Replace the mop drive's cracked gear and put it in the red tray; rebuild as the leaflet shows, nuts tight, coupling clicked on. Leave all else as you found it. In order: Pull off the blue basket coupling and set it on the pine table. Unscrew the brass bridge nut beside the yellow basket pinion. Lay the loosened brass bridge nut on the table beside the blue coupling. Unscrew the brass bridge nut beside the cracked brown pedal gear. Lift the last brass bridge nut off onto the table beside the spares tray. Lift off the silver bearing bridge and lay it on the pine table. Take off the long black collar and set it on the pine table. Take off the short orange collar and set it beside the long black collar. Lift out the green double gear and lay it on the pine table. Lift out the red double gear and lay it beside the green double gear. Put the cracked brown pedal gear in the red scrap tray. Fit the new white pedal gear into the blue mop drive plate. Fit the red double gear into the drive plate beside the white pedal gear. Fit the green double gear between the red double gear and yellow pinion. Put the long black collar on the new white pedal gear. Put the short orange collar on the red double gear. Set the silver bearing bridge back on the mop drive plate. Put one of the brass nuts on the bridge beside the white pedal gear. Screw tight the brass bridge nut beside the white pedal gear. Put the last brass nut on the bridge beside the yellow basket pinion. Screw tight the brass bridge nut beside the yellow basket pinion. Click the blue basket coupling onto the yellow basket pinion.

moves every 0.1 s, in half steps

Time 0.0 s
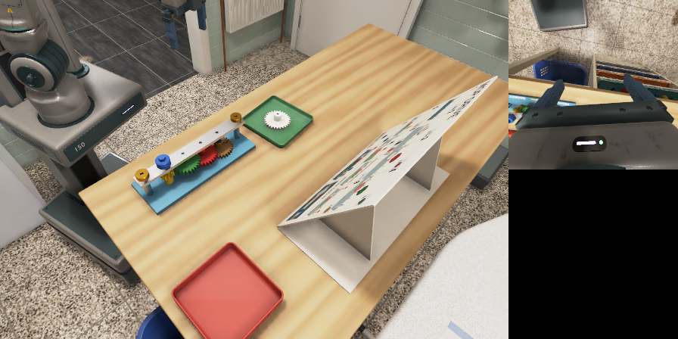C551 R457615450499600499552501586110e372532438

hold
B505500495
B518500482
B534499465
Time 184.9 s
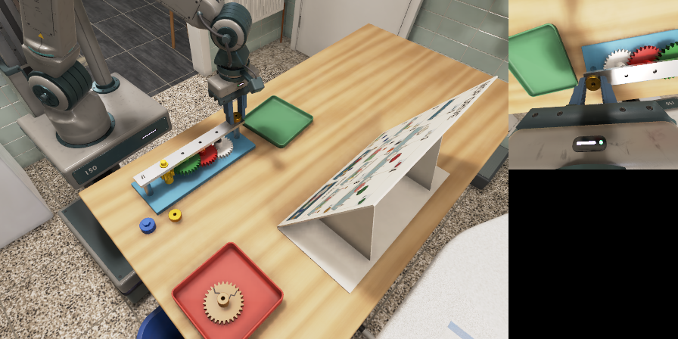C551 R490636394500600500422500437025e411538408

hold
R498500499500508500500e499498508
R498500499500546500500e502498513
R498500499500590500500
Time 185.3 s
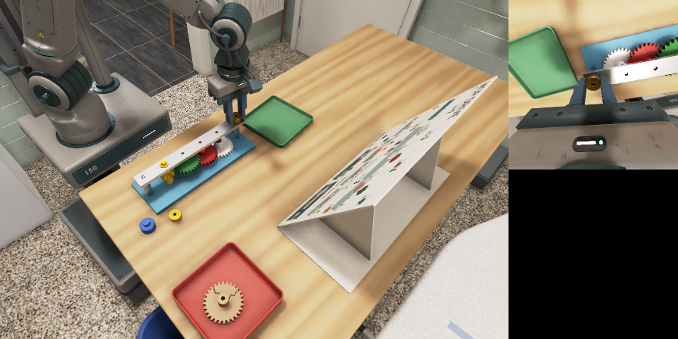C551 R490636394500600500415500447025e412538409

R498500499502616501500
R498500499502620501500
R498500499502620501500
R498500499502620501500
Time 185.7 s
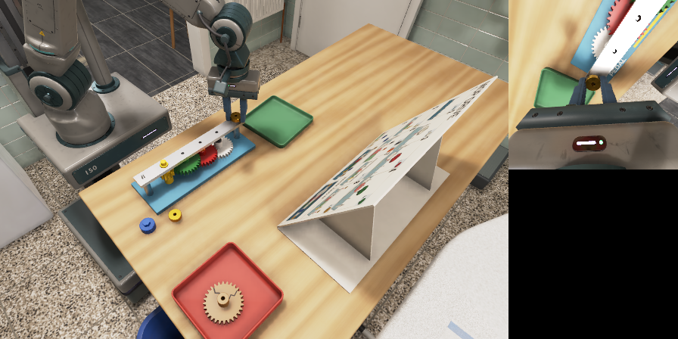C551 R490636394500600500403500526025e412538411

R496500499502620501500
R496500499502620501500
R496500501504622501500e504502518
R496500501504622501500
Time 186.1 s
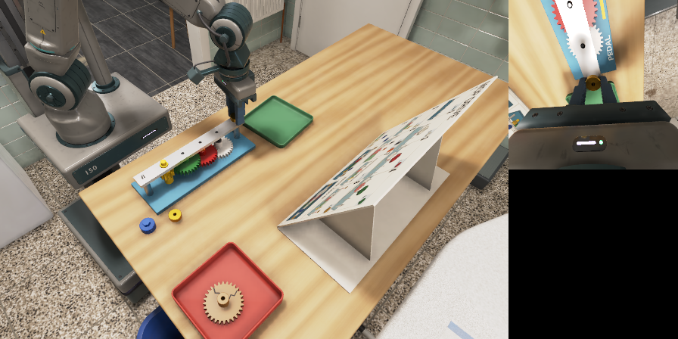C551 R490636394500600499446501584025e413538414

R496500501503620503500
R496500501503620503500
R496500501504620501500
R497502503504620501500
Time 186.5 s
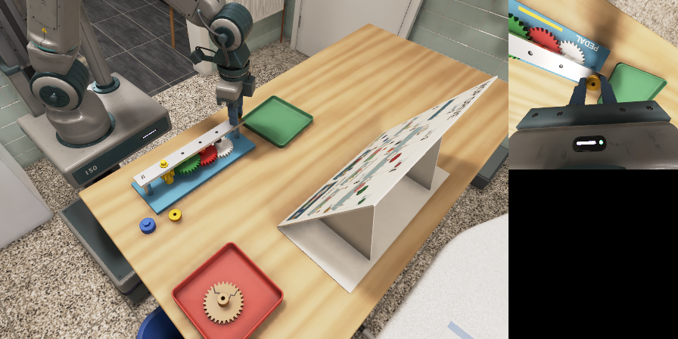C551 R490636393500600499537501593025e413538417

R497502503504620501500
R497502503504620501500e507504522
R497502503506620502500
R497502503504620501500
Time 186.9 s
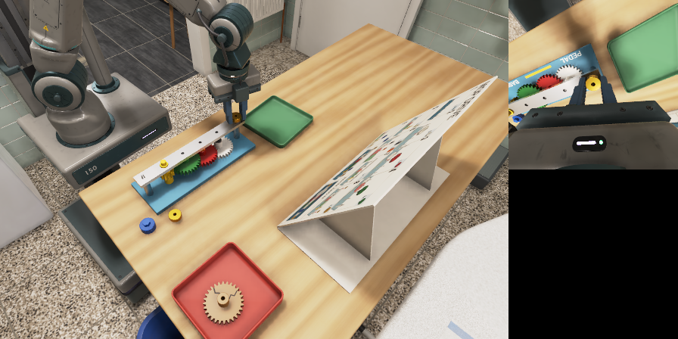C551 R490636393500600499594500534025e415539421

R497502503504620501500
R499502504504620501500
R499502504504620501500e510506527
R499504504504620501500
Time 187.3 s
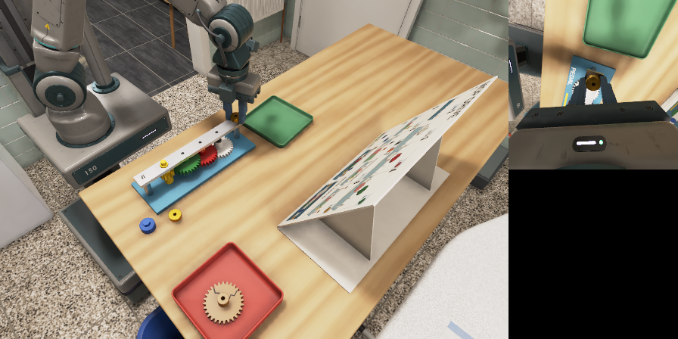C551 R490636393500600500588500452025e416540425

R499504504503620503500
R499504504503620503500
R499504504503620503500
R499504504503612503500
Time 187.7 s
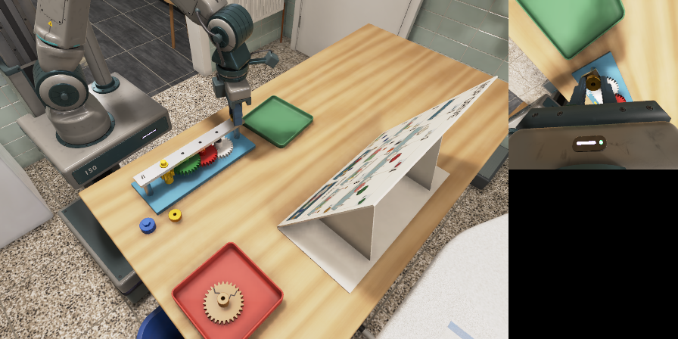C551 R490636393501600499522499403025e417541431

R499504502503574503500e514512526
hold
hold
hold
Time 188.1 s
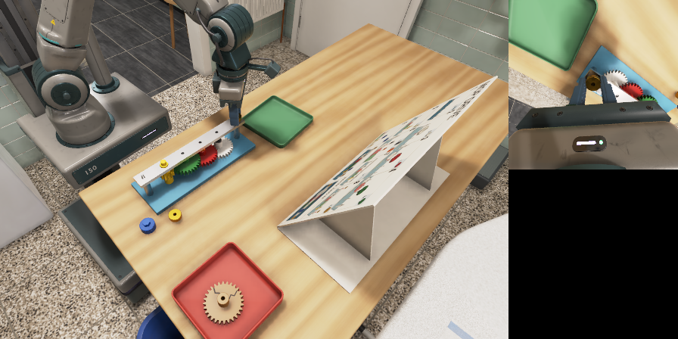C551 R490636394500600499490499401025e419542434

R499504502502500501510
R499504502502500501509
hold
hold
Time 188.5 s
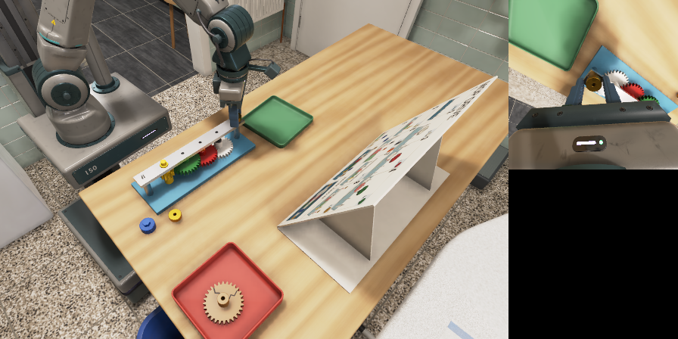C551 R490636394500600500489500401034e419542434

R498500499500474500500
R500500500500428500500
R501498498500392500500
R501498498499380497500
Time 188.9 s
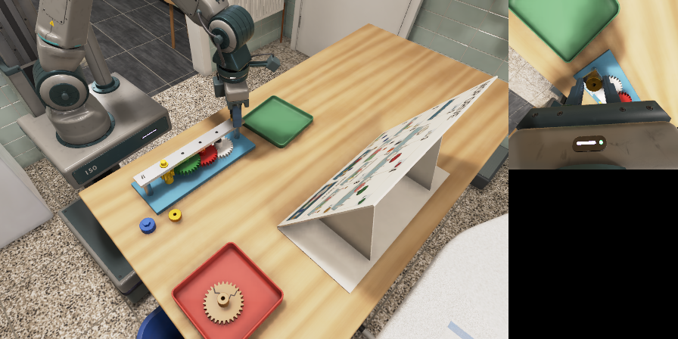C551 R490636394499600500531500405034e418541430

R500498500499380497500
R498498499499380497500
R500500500501378498500
R500500500501378498500
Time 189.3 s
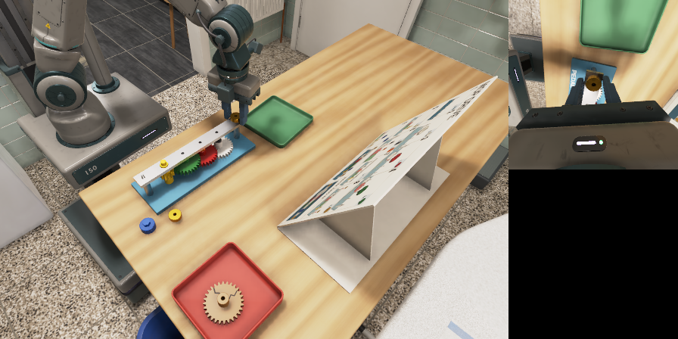C551 R490636394500600500587500451034e416539424

R500498500499378497500
R499498502499378497500
R499500502498380499500
R500500500498380499500
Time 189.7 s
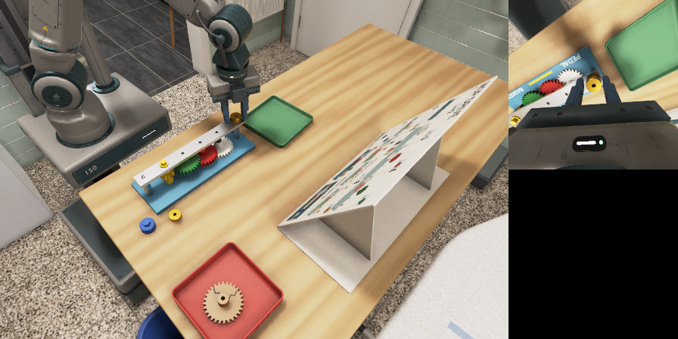C551 R490636394500600500590500544034e414538420

R500500500498378499500
R500498500499378497500
R500500500500378500500e497500490
R500500500500380500500
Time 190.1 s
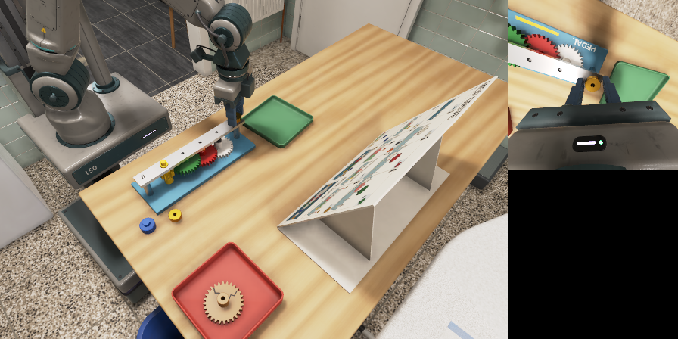C551 R490636394500600500525500597034e413538416

R500500500498380499500
R501498498499378497500
R498500499498378499500
R500500500498378499500
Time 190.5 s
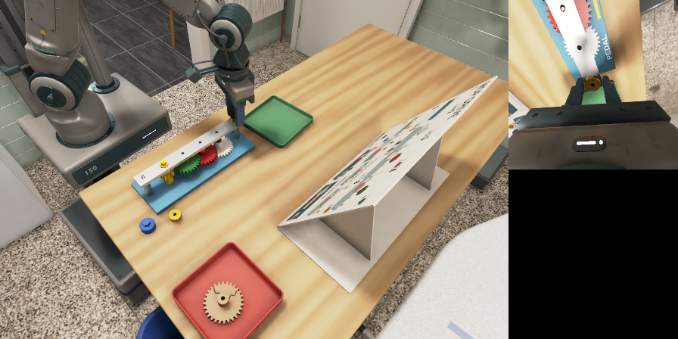C551 R490636394500600500443500582034e413538414

R500500500498380499500
R500498500501380498500
R500498500500404500500
R498500499500450500500
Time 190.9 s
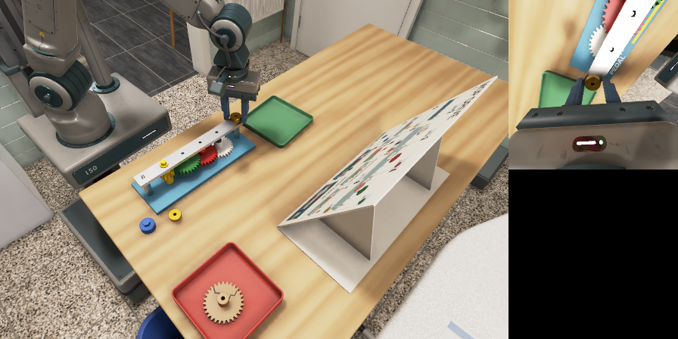C551 R490636394500600500401500517034e412538411

R500500500500486500500
hold
hold
R500500500500500500466
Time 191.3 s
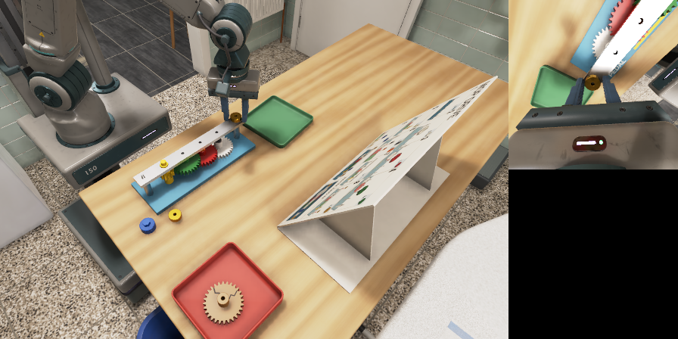C551 R490636394500600500401500510034e412538410

hold
hold
R498500499
R498500499500524500500
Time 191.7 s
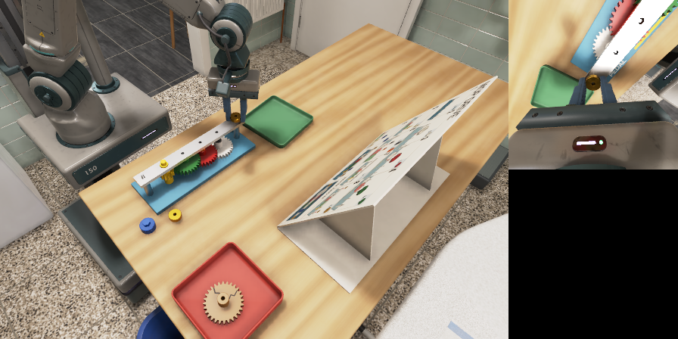C551 R490636394500600500401500510025e412538410

R500500500500566500500
R500500500500600500500e505500516
R498500499502614501500
R498500499502616501500
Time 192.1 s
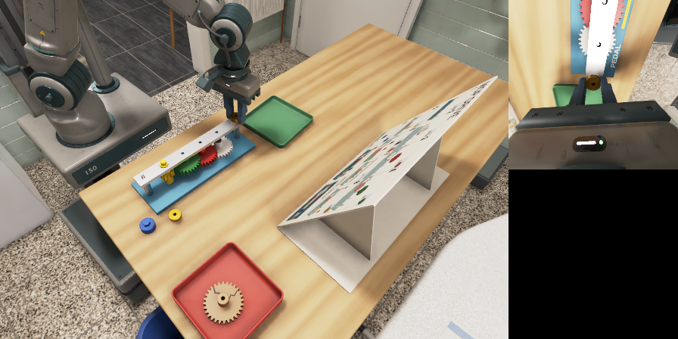C551 R490636394500600500417500556025e412538413

R498500499502614501500
R498502499502614501500
R497502501504614501500
R497502501504614501500e507502517
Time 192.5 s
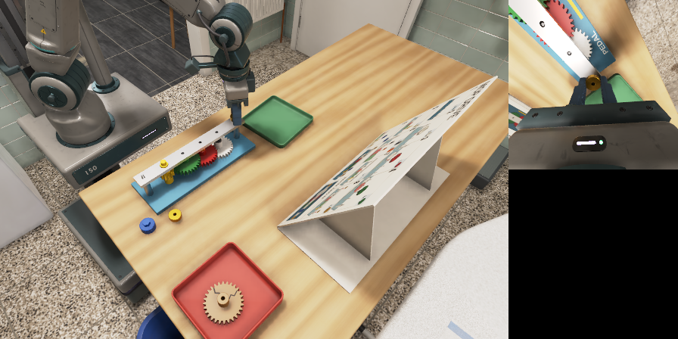C551 R490636394501600499493501600025e413538415

R497502501504614501500
R497502501504614501500
R497502503504614501500
R499502504506614502500
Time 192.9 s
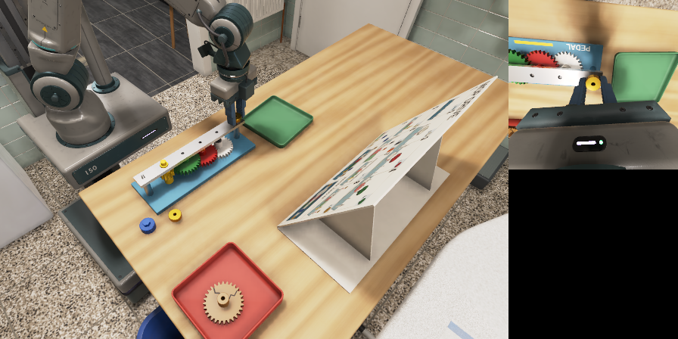C551 R490636393500600498567501574025e414538419

R499502504506614502500
R499502504504616501500e507504522
R499502504502614501500
R499502504502614501500
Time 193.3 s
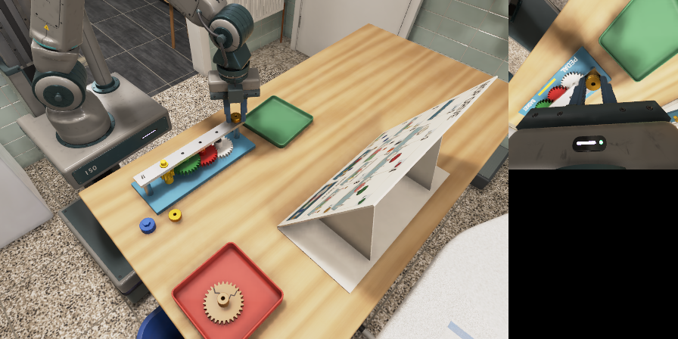C551 R490636393500600499600500502025e415539422

R499504504504614501500
R499504504504614501500
R501504504504616501500e512508527
R501504504501592503500
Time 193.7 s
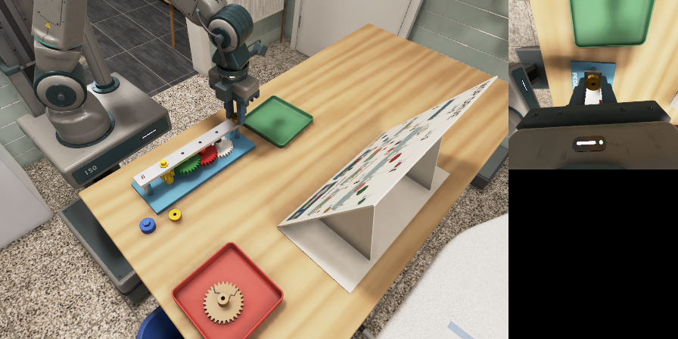C551 R490636393500600500572500430026e416540426

R501504504501550503500
R499504502502518501500
hold
hold
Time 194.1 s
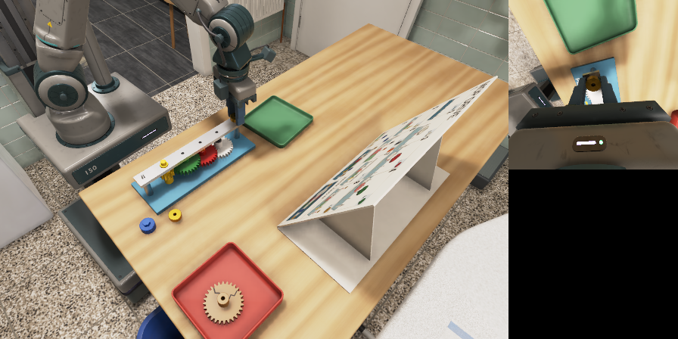C551 R490636394500600500556499417026e417540428

R497504501502502501514
hold
hold
hold
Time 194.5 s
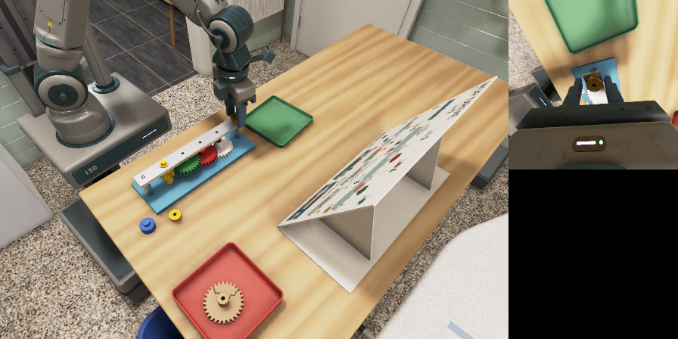C551 R490637394500600500555500416040e417540428

R498488495
R494466487500496500500
R481458464500484500500
R463474430498464499500
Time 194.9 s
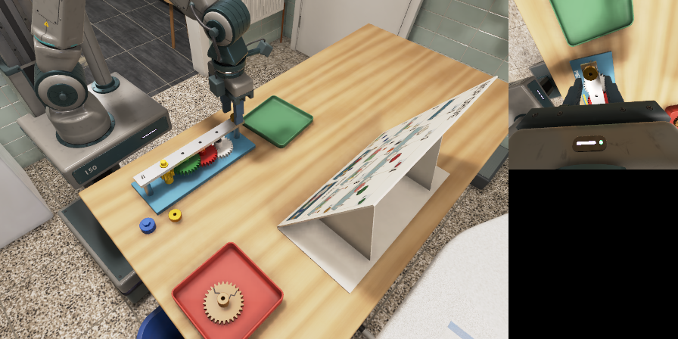C551 R488631391500600500558500419040e414539426

R449498402498448499500
R445512395498436499500
R443516394500428500500
R445516396498420499500
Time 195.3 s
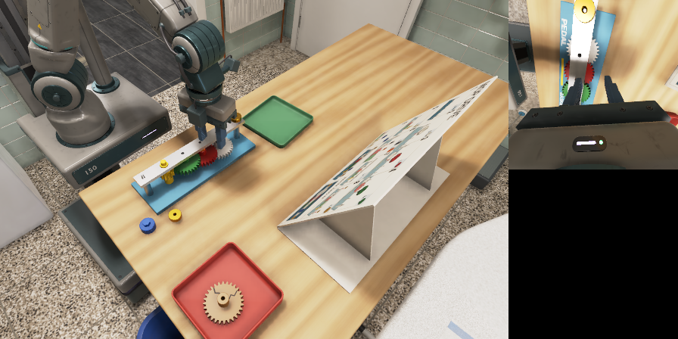C551 R476633368500600500590500456040e412537417

R445516395499420497500
R445516395498420499500
R445520395498424499500
R447524395498430499500
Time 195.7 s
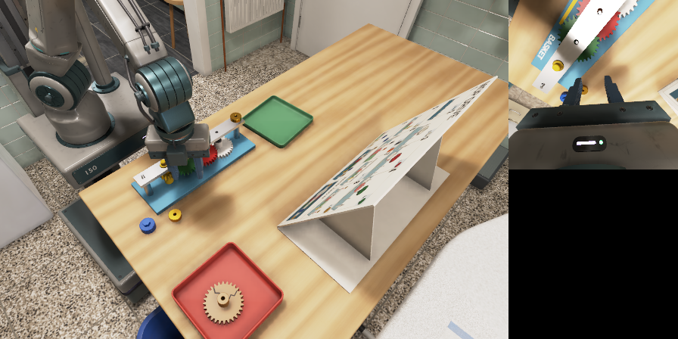C551 R465637346500600500600500510040e412538408

R453532410498442499500
R466542433498458499500
R479538461498474499500
R493522485
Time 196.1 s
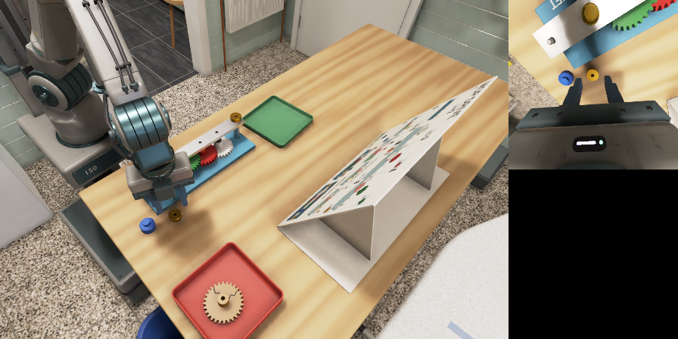C551 R458644334500600500593500536040e416541399

hold
hold
hold
R498522499
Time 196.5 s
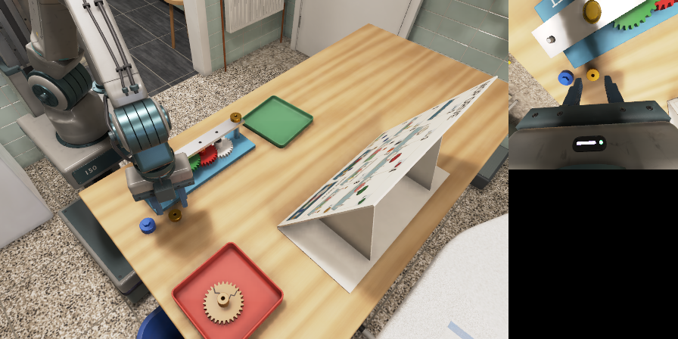C551 R458644334500600500593500536040e416541399

R498542499
R500550500
R502540501
R500524500
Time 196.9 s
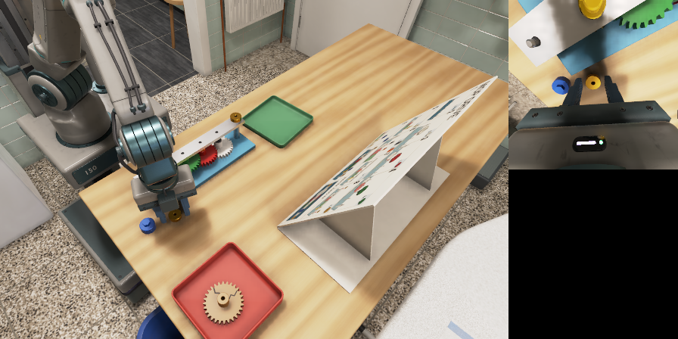C551 R458653334500600500593500536040e420544396

hold
hold
hold
R500500500500500500460
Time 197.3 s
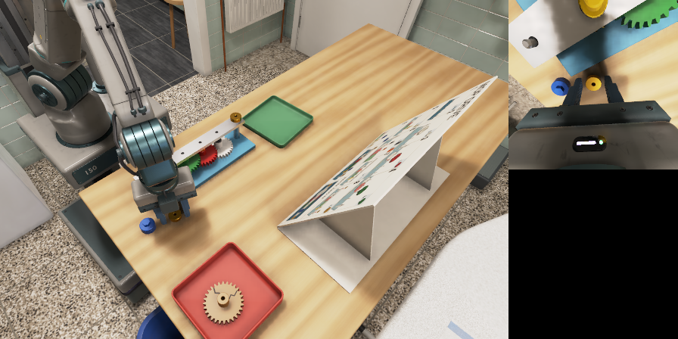C551 R458654334500600500593500536038e420544396

hold
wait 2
R500496500
R499480502
R497462503500494500500
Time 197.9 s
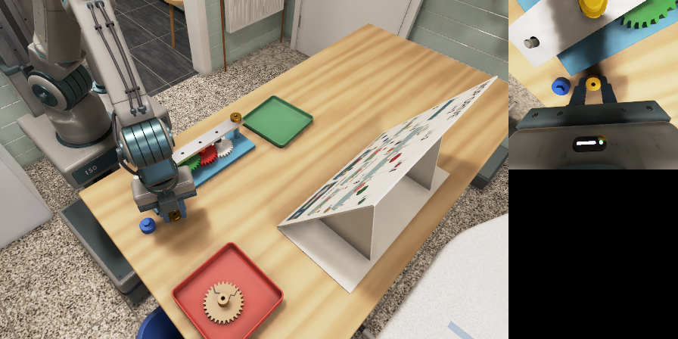C551 R458653334500600500593500536025e420543396

R491450508500462500500
R488446511500426500500
R485452512498404499500e456480510
R483460511498398499500
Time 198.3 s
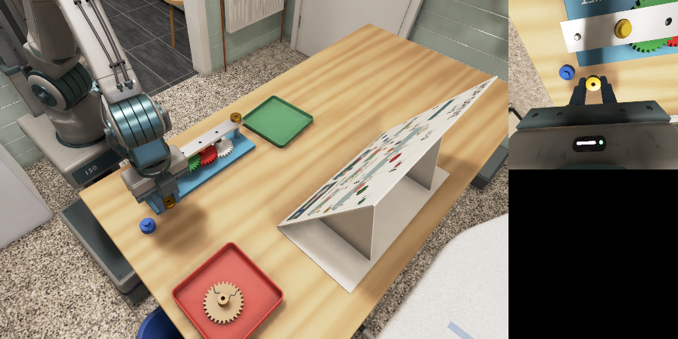C551 R456643336500600500570500572025e411539399

R484468516499396502500
R482472515497396501500
R482474515498396499500
R482476515500396500500
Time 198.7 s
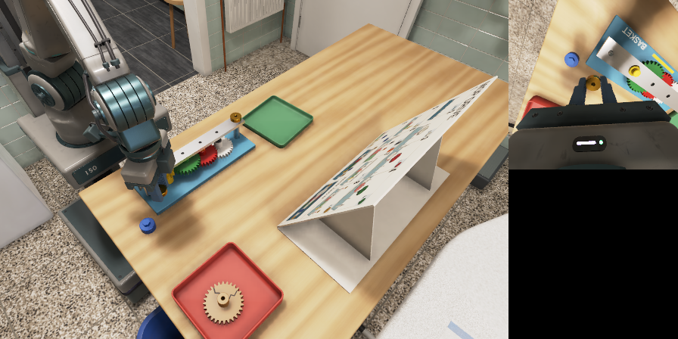C551 R453637339500600500504500600025e403536400

R480476514500396500500
R480478516498396499500
R479478518498396499500
R479478518498394499500
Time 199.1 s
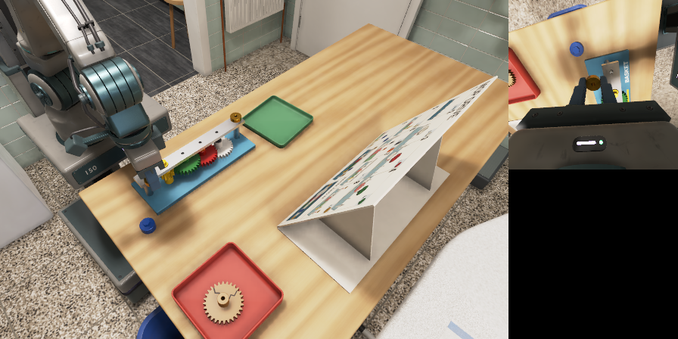C551 R449632342500600500436500576025e396534402

R479476518500394500500
R476472519500396500500
R476470521498404499500
R476472521498416499500
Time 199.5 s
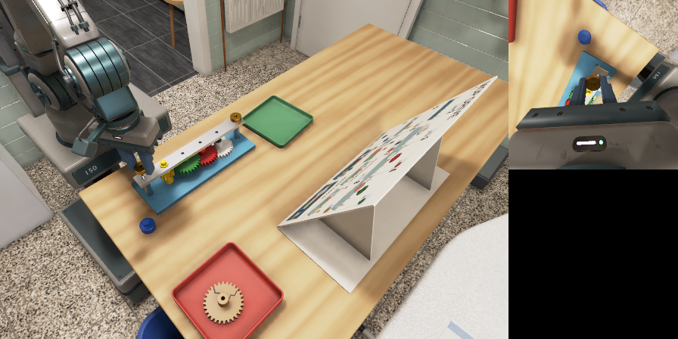C551 R444627346500600500401500514025e389532406

R484482516500448500500
hold
R500500500
hold
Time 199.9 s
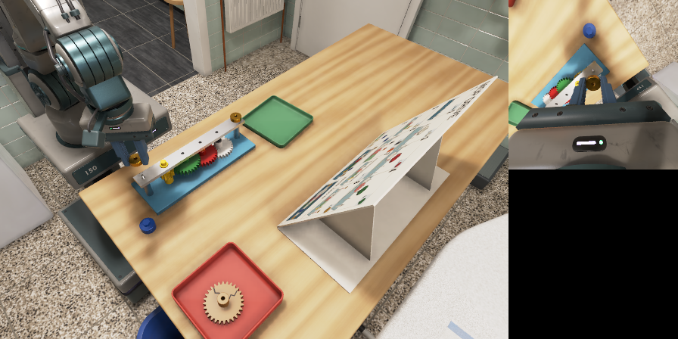C551 R442624348500600501400500491025e386532408

R499502497
R501522498
R501542498
R501546498
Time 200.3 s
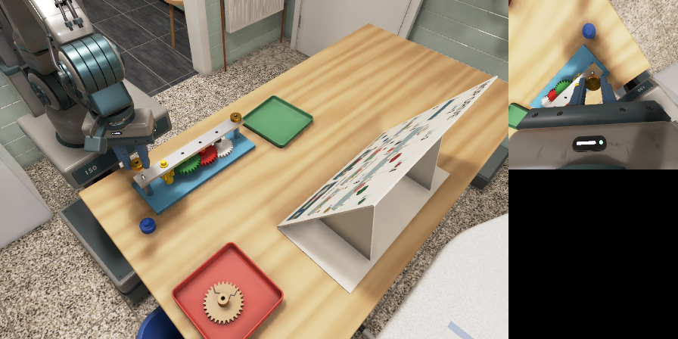C551 R442627348500600501400500492025e388532407

R501538498
R501526498
R500520500
R500510500
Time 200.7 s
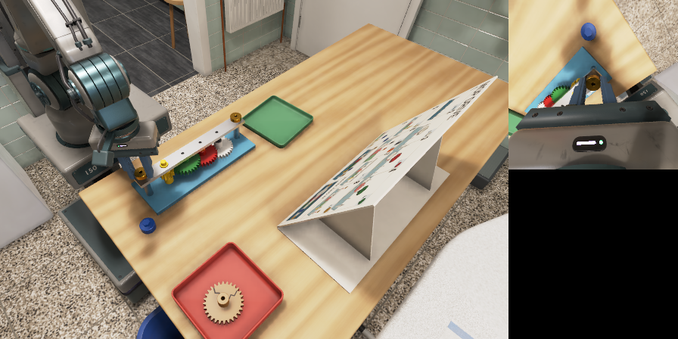C551 R442635348500600501400500492025e390533405

hold
R499502497
hold
R499502497498508499500
R498502499500548500500
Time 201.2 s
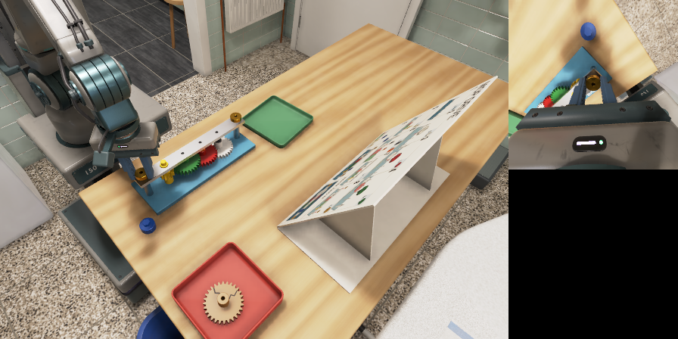C551 R442635348500600500400500493025e390533405

R498502499500592500500
R498502499500618500500
R498502499502624501500
R497502501502626501500
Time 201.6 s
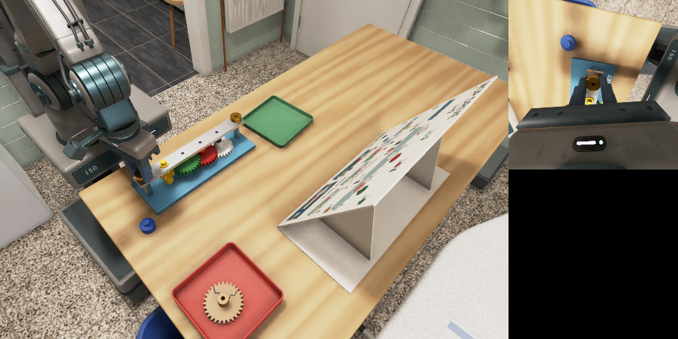C551 R442635348500600500421500561025e390533405

R497502501502626501500
R497502501502624501500
R497502501503624499500
R497502501504624499500
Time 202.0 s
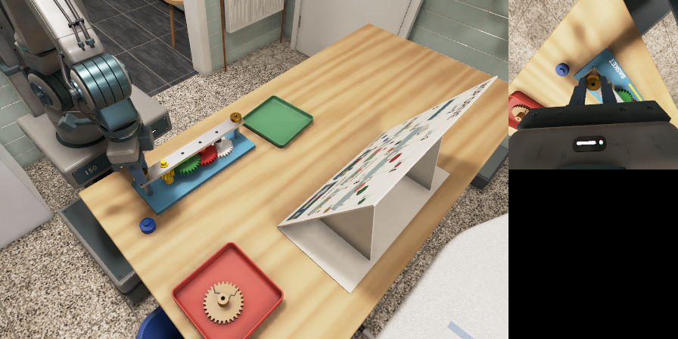C551 R442635348500600499496501600025e390532406

R497502501504626499500
R497502503504624501500
R499502504504624499500
R499502504504624499500
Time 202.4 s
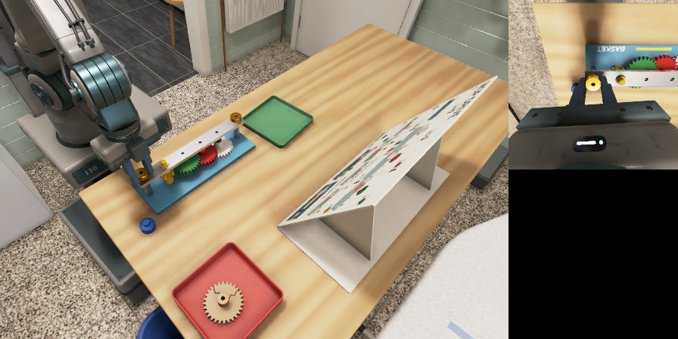C551 R442635348500600499566501575025e391532406

R499502504504626499500e509500505
R499502504504626499500
R499502504504624499500
R499502504504624499500
